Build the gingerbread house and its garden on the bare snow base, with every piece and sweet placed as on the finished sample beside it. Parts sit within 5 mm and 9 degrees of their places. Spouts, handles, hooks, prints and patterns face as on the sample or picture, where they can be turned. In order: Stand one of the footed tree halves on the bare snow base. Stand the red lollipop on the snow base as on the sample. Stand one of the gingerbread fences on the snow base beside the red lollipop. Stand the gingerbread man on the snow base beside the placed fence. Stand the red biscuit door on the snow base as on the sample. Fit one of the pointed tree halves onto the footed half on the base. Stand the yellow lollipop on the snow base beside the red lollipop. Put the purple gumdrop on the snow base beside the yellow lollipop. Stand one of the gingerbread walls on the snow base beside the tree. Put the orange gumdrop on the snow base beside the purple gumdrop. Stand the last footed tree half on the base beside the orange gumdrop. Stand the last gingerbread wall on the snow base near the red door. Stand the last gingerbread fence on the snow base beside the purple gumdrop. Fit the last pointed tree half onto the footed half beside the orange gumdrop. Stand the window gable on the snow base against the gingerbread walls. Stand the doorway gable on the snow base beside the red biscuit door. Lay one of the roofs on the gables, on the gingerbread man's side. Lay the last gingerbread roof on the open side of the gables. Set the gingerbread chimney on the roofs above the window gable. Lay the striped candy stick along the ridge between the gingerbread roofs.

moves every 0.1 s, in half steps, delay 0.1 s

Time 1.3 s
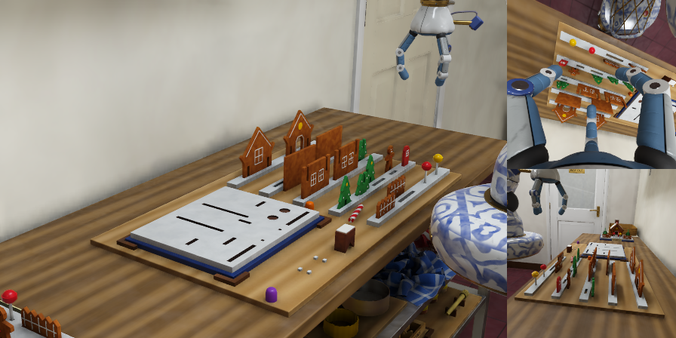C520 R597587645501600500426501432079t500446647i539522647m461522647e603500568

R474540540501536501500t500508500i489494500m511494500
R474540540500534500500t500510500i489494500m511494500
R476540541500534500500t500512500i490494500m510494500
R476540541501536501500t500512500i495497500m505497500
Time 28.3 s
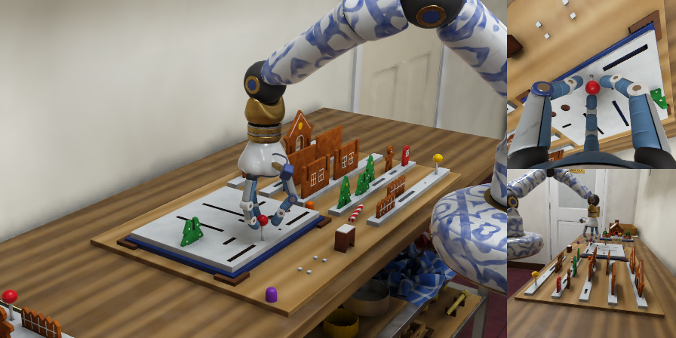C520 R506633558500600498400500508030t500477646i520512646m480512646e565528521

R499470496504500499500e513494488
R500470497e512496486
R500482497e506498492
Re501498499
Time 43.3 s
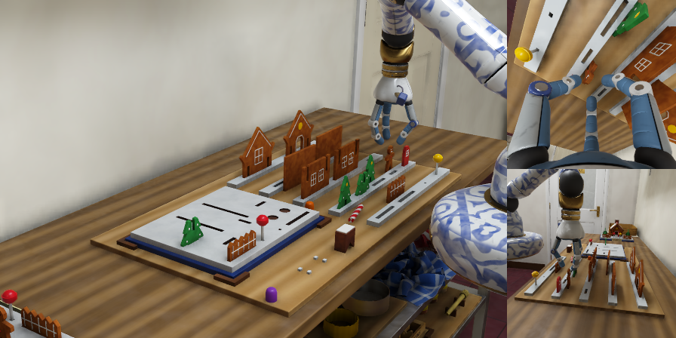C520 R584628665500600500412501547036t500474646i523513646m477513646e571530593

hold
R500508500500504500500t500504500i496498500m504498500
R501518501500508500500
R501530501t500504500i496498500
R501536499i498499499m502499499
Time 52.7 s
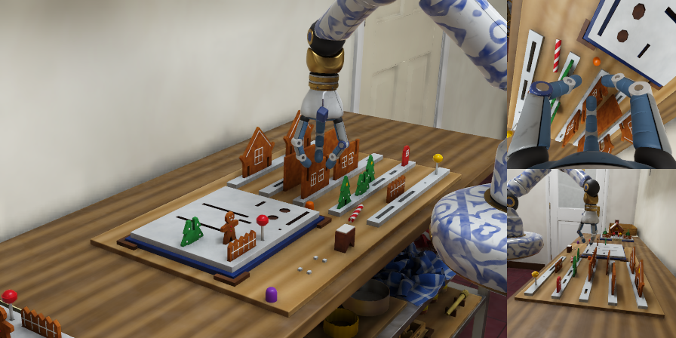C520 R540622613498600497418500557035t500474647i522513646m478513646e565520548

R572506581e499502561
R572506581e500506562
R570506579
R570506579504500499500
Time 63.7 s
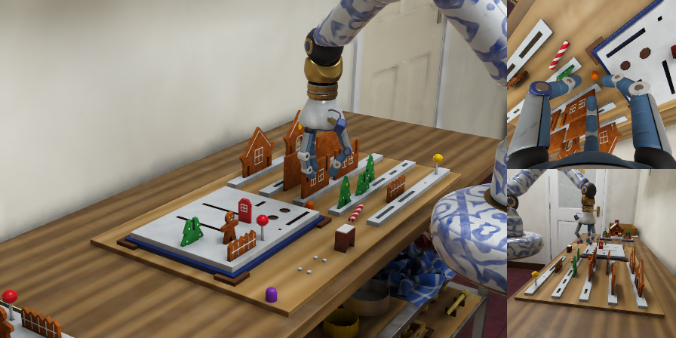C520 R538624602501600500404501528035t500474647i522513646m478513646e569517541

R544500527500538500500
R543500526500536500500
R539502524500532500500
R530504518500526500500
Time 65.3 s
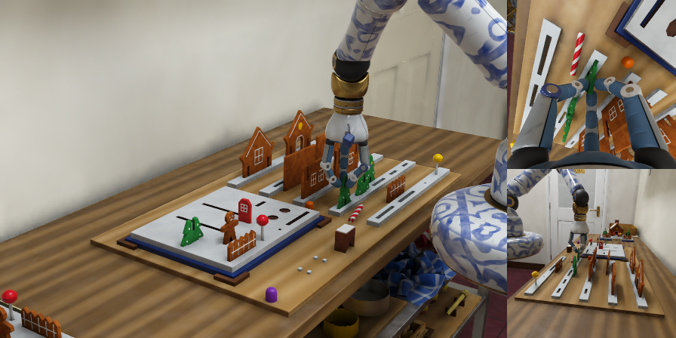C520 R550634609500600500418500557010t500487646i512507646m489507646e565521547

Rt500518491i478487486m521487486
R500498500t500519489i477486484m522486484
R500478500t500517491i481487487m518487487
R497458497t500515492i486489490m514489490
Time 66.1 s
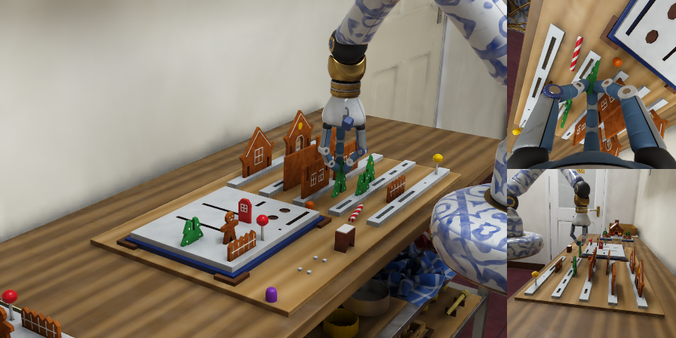C520 R545623606500600500413500549005t500488646i508506645m492506645e570516542

R438478454500464497500t500510495i491493494m509493494e501504469
R435482453500462500500t500510495i491494494m509494494e501504475
R435482453500462500500t500509496i492494495
R434482452500462500500m508494495
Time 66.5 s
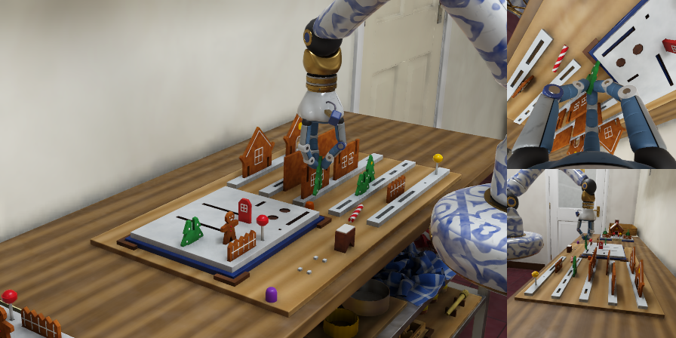C520 R532619596501600501403501523005t500488646i508506645m492506645e571517536

R435484453500462500500
R435484453497462500500i493494495m507494495
R435484453497462500500t500509496i493494496m507495496
R435484453500462500500t500508496i494495496m506495496
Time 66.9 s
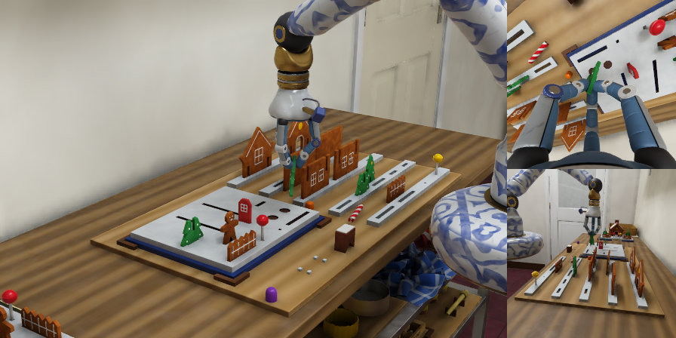C520 R517615586502600501400502495005t500488647i508506645m492506645e569518534

R435484453500460500500e486518488
R435484453500460500500e482520489
R435486453499462501500i494495496e482520495
R435488453499462501500
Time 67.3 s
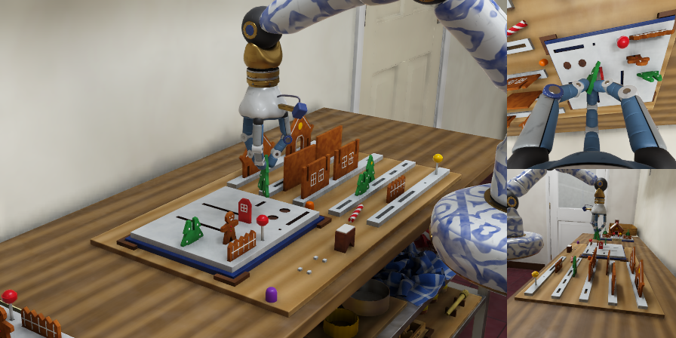C520 R503612576502600502406503467005t500488647i508506645m492506645e566523532

R435490453500462500500
R435492453500462500500
R435498453499462501500
R434500455499462501500
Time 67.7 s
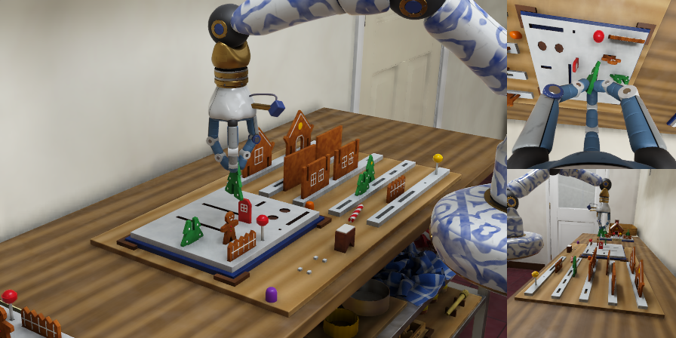C520 R489611566503600502419504442005t500488647i508506645m492506645e560529532

R434508452499460501500
R437516455499462501500
R446524462500468500500
R460526471500476500500
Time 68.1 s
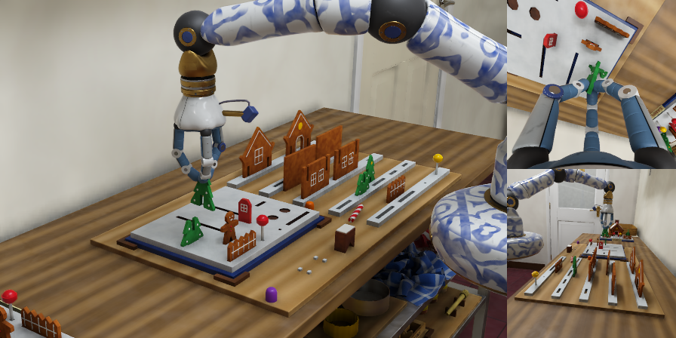C520 R476614557503600503438504422005t500488647i508506645m492506645e552540535

R478518485499488501500
R493506495499496501500
R500500500
hold
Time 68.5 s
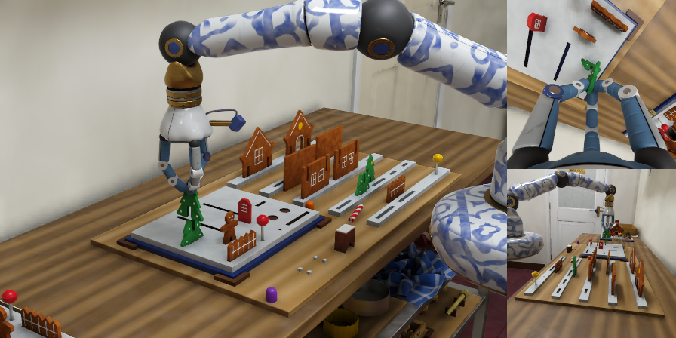C520 R473616555503600503443504418005t500488647i508506645m492506645e550543536

hold
R500498500504498496500
R499498501509498492500
R497502500
R500506500
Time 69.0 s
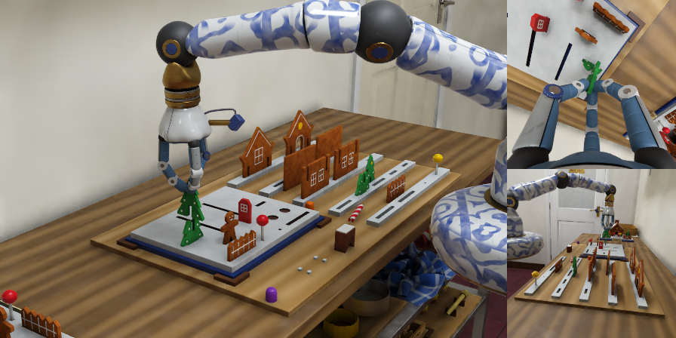C520 R473616555506600507443509418005t500488647i508506645m492506645e549546536

R503510500
R500514500
R500520500
R500524500
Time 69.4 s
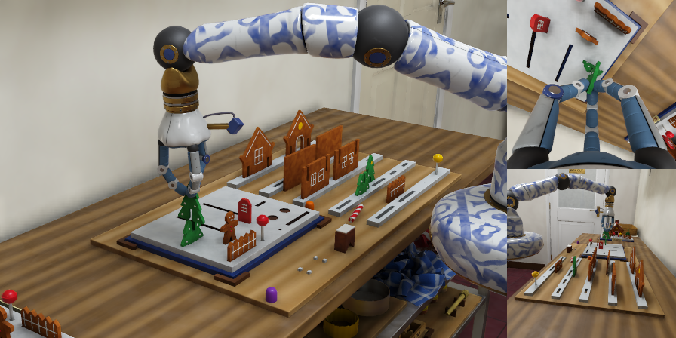C520 R473619555506600507443509418005t500488647i508506645m492506645e549547536

R500524500
R500524500i494494496m505495497
R500522500e496512490
R500520500
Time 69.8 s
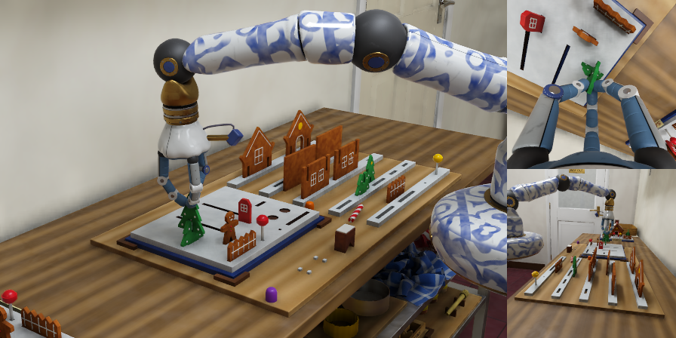C520 R473624555506600507443509418006t500488647i508506645m492506645e548549534

R500522500
R500522500
R500514500
Ri495494496
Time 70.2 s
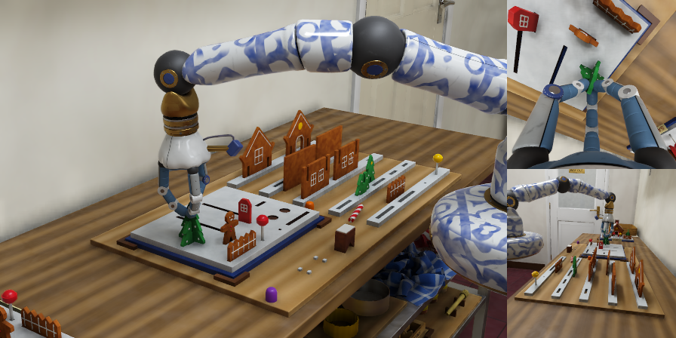C520 R473628555506600507443509418006t500488647i508506645m491506645e547551534

Rt500507496i494495496m506495496
hold
Rt500506497i495496497m505496497
Rt500502499i498499499m501499499
Rt500500501i501500500m499500500
Rt500499500i501501500m499501500
Rt500498500i502501500m498501500
Rt500498499i502501500m498501500
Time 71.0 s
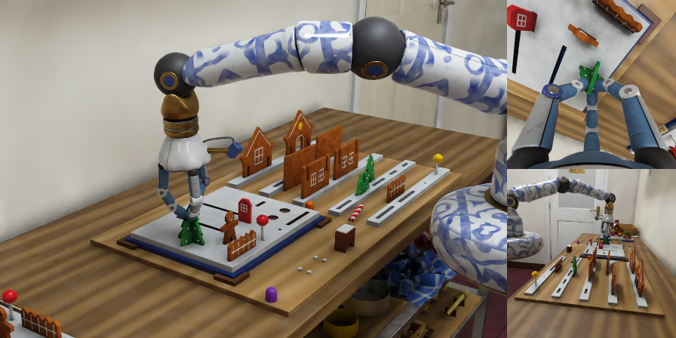C520 R473628555506600507443509418009t500486647i509507645m490507645e547551534

Rt500494500i506503501m494503501
Rt500494500i507503501m494503501
Rt500496500m495502501
Rm497501501
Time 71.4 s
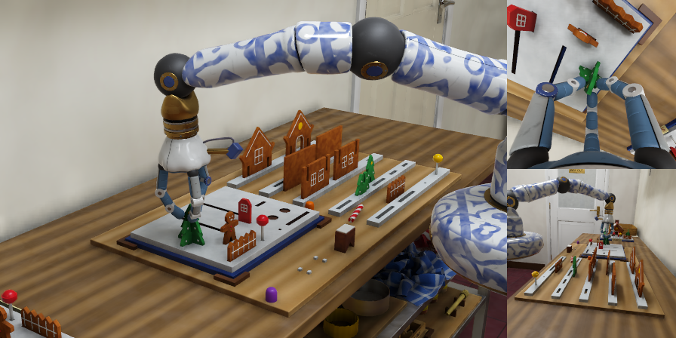C520 R473629555506600507443509418022t500480647i516510646m485510646e547551534

R500496500m498500500
R499474499i501500500
R499454499m499500500
R506452503
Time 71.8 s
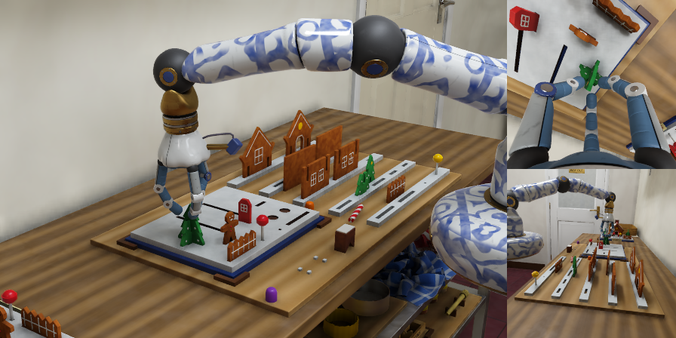C520 R472624555506600507443509418024t500480647i517510646m483510646e548549534

R515462511t500497500i503501500m497502500
R539476527500504500500t500491500i508504500m492505500
R562486546500508500500t500491500i509505500m492505500
R580494560500510500500
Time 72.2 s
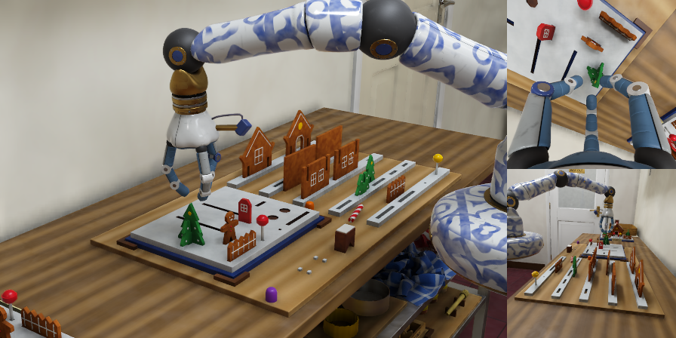C520 R480618560506600507441509420038t500472647i523513646m477513646e553539533

R587500564500510500500e544436492
R589502565500510500500t500499500e543442499
R589502565500510500500m499500500e539448507
R589504567500510500500e538454514
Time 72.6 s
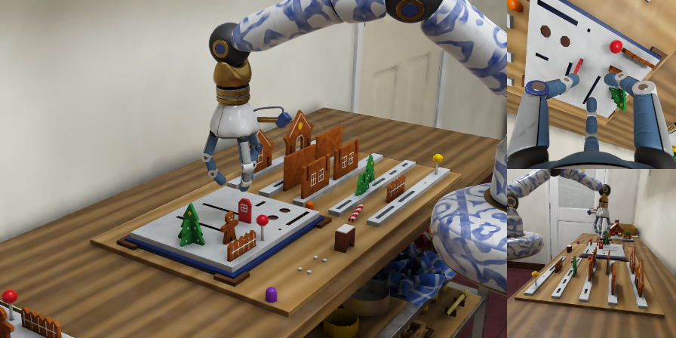C520 R499618574505600505435507424044t500470647i527515646m474515646e562526533

R588504566500510500500e533458518
R586502567500510500500e532462523
R586502567500510500500e530466527
R588504566500510500500e529470528
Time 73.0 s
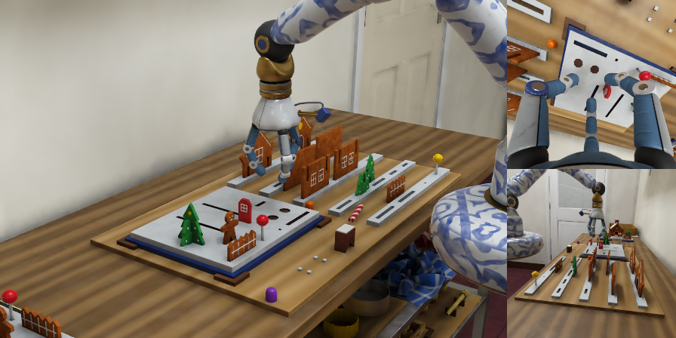C520 R518619588504600504430506429044t500470647i527515646m474515647e570517538

R588504566500510500500e527472529
R586504567500510500500e524476532
R586504567500510500500e521478535
R587504564500510500500e521482538
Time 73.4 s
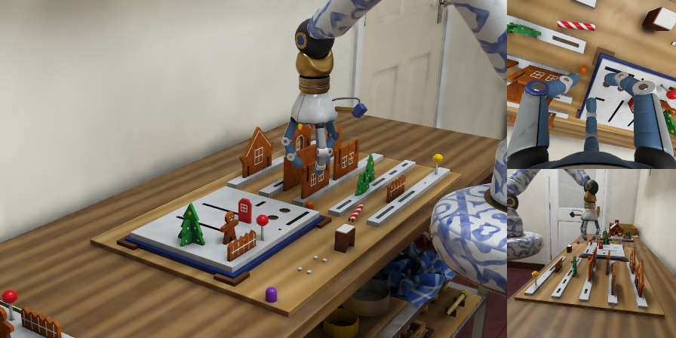C520 R537620602503600503425505434044t500470647i527515646m474515647e575511546

R587504564500510500500e520484539
R588506566500510500500e518488540
R588506566500510500500e515490543
R588506566500510500500e514494544
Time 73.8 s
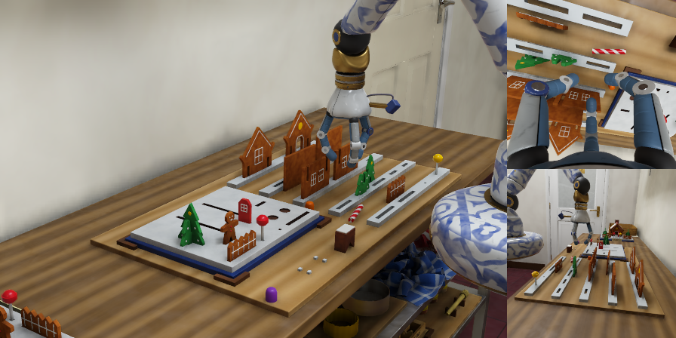C520 R556622615503600502420504440044t500470647i527515646m474515647e580508555

R585504566499510501500e511496547
R585506566499510501500e511500550
R588508566500510500500e509504554
R588508566501510501500e508506556
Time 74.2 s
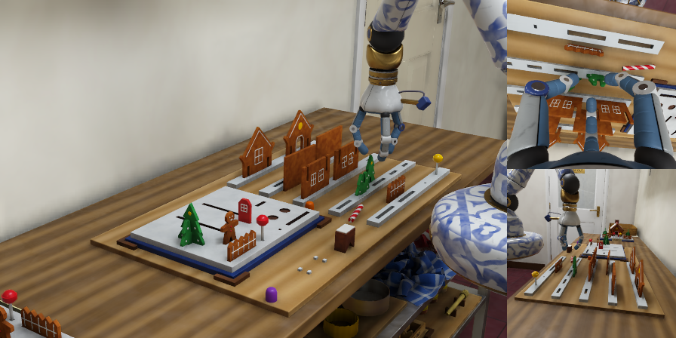C520 R575623629502600501416502446044t500470647i527515646m474515647e582508566

R586508567501510501500e508510558
R586510567500510500500
R588510566500510500500
R587512564500510500500
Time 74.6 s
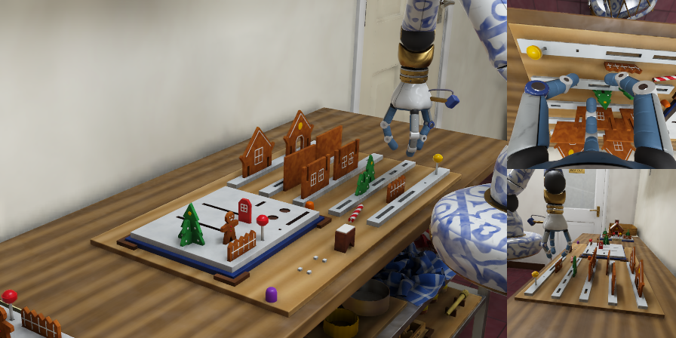C520 R594625643501600500412501452044t500470647i527515646m474515647e585511580

R585514563500510500500
R573516555501508501500
R556516543501506501500
R532512523
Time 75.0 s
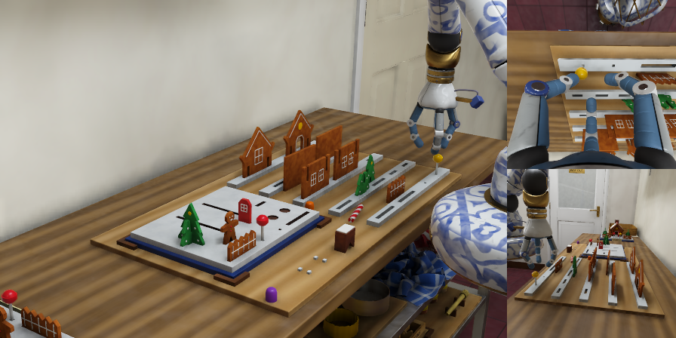C520 R610629654500600500409500457044t500470647i527515646m474515647e589516594

R510504507
hold
hold
R500512500t500503500i498499500m502499500e490508504
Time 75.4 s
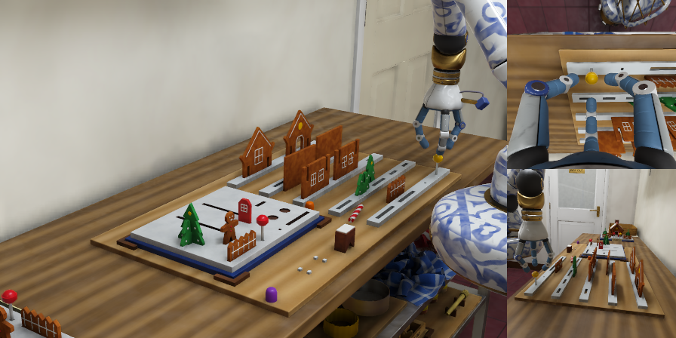C520 R611629655500600500409500458044t500470647i527515646m474515647e589516595

R501524499t500508500i494497500m507496500
R501532499t500512500i490495500m510494500
R500530500t500512500i490494500m510494500
R499518499t500505500i490494500m509495500
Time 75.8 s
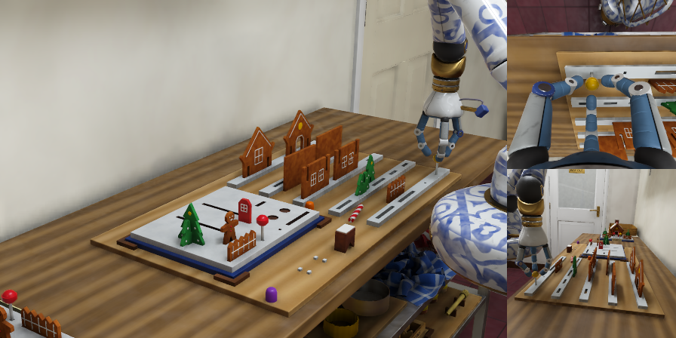C520 R611635655500600500409500458024t500481647i519511646m482510647e588519598

Rt500505500i496497500m505498500
Rt500504498i497498498m504498498
Rt500513494i487492492m513493492
Rt500519489i477486484m522487484
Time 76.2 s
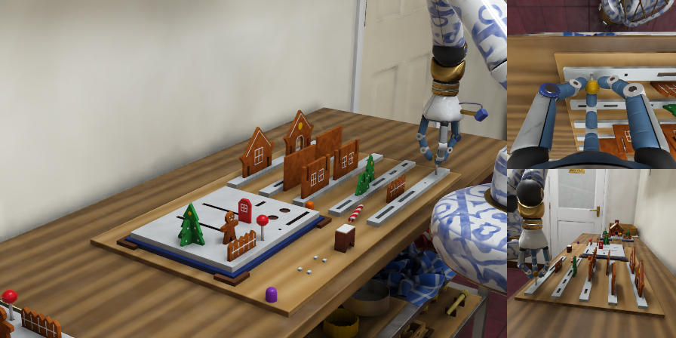C520 R611636655500600500409500458018t500484646i516510646m486508646e588520598

Rt500514493i482489489m517490489
Rm516491490
R499496501
R499482501
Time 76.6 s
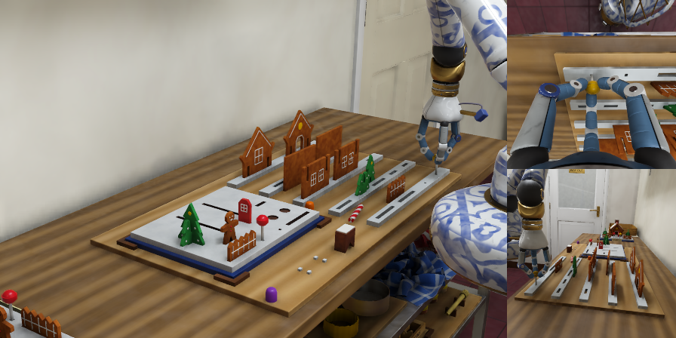C520 R611636655500600500409500458016t500485646i516510646m487507646e588520598

R500466500
R497460497
R491462490
R477464475
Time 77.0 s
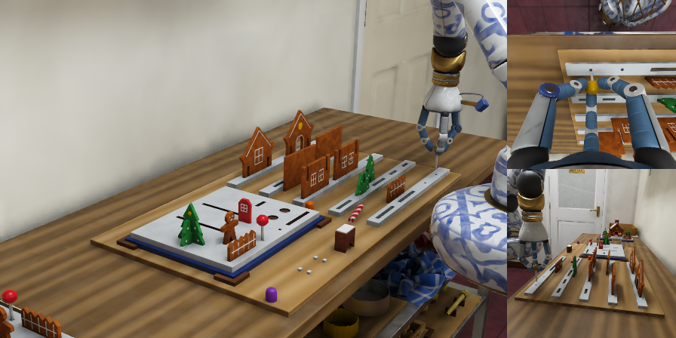C520 R610628654500600500409500458016t500485646i516510646m487507645e589516593

R461466460e489474447
R444472443
R432478429t500515493i481487489m517491490
R425482422t500517491i479486486m519490488
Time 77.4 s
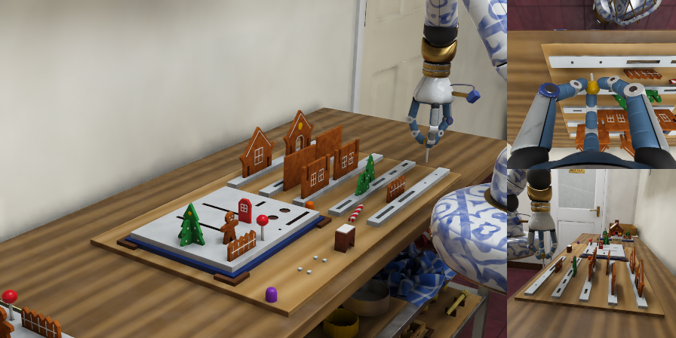C520 R599622643500600501409500458016t500485646i516510646m487507645e588509579

R423486419t500519490i477484484m522488486e497478423
R423492419t500519489i475484483m523488485
R423496419
R423500419497500500500
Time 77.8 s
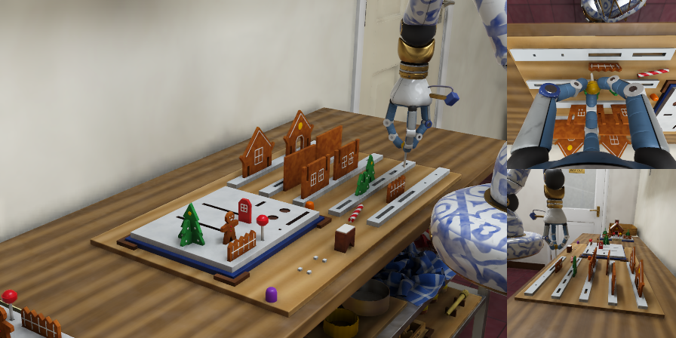C520 R582620626500600501409500458016t500485646i516510646m487507645e588504564

R423504419
R423506419e492500447
R423506419
R423506419
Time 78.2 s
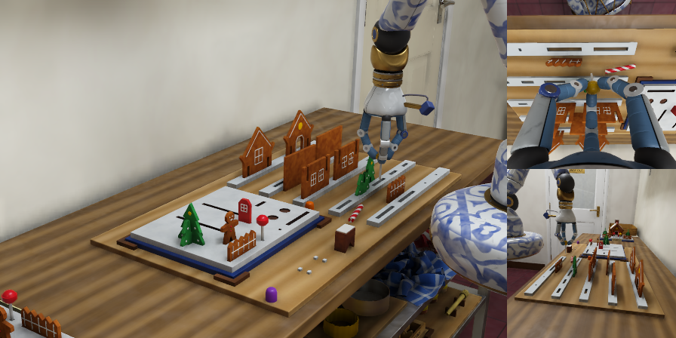C520 R565621609500600501409500458016t500485646i516510646m487507645e587504552

R423508419499500499500
R423510422
R421510420e481516453
R423508419e481518453
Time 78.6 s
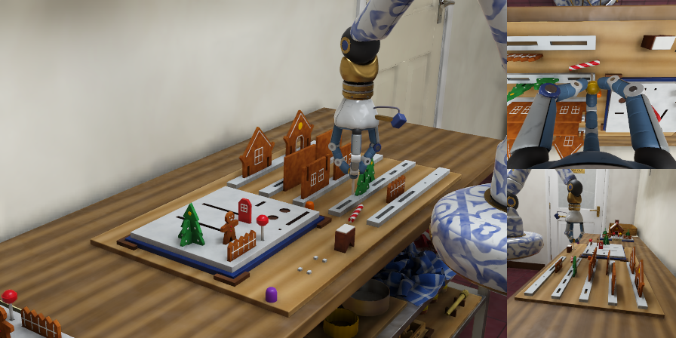C520 R548623592501600501409501458016t500485646i516510646m487507645e583507542

R423510419e479520454
R425512422i475483482m522488485e476524457
R428510425e478526458
R438508435e480524467
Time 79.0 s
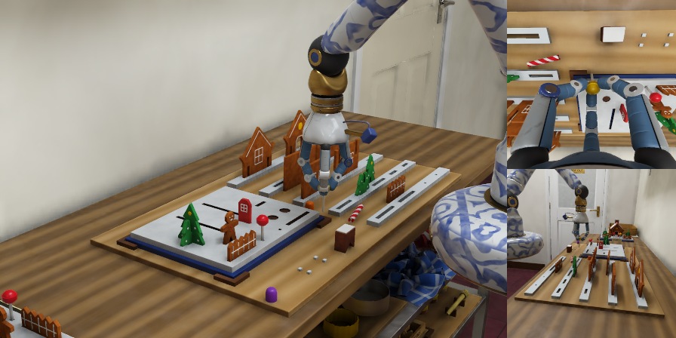C520 R532625575501600501409501458016t500485646i516509646m487507645e578512531

R448508447e484520474
R458506460e487518480
R467504468t501514493i482486488m516492491
R481502479t501513494i482487489m515492492
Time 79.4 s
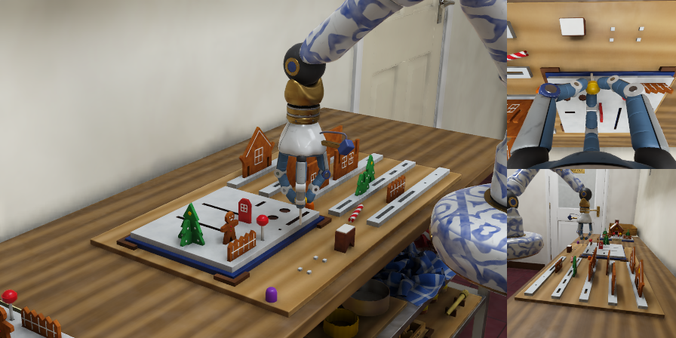C520 R522627566501600501409501458016t500485646i516509646m487508645e575516526

hold
Rt501513493
hold
hold
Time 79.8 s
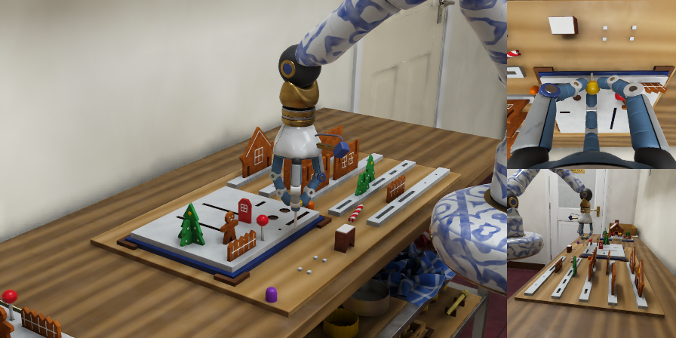C520 R521627565500600500409500458016t500485646i516509646m487507646e575516526

hold
R488502511499500501500
R475502520
R468504524499498501500
R471504521499498501500
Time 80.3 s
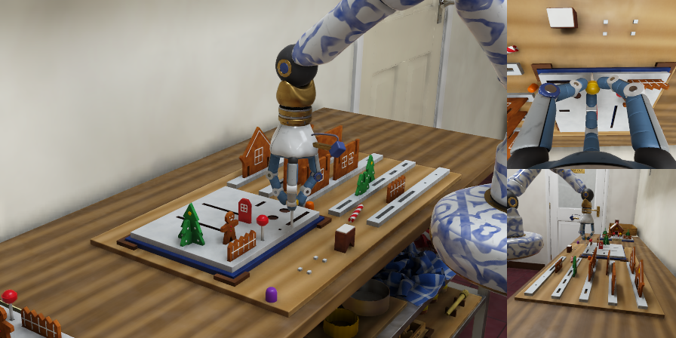C520 R518627567500600500409500458016t500485646i516509646m487507646e571518528

R484504515
R494506505
R497508500
R496508501
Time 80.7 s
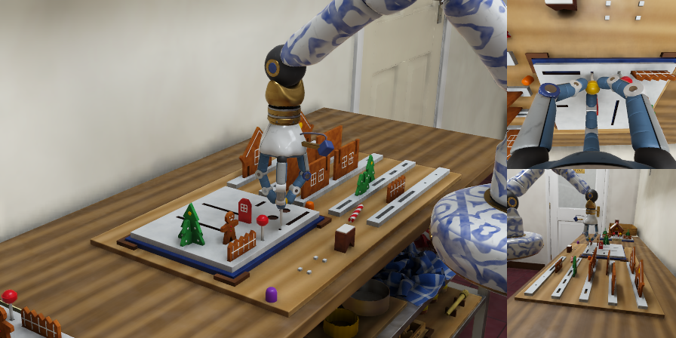C520 R515629570499600499410499457016t500485646i516509646m487507646e569520530

R497508503
R497510503
R499512501
R500512500
